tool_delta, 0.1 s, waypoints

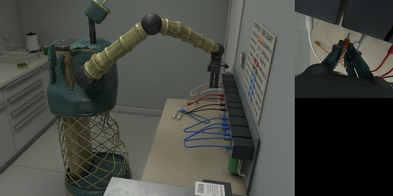R 438 639 1620, 1 100 -1, -19 -1 -98, 13. Base. Camera 1688, 0 41 91, 100 0 0

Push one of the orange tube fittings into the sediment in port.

R506501500500500500487 B500500500
